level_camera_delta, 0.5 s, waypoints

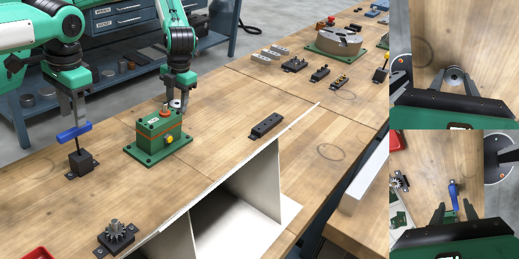R -233 421 612, -1 100 0, -75 -1 66, 45. L -15 555 903, 0 100 -1, 75 0 -66, 47. Camera 580, 4 58 81, 100 -7 0

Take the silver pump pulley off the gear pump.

R499500500500500500500 L499514500500500500490
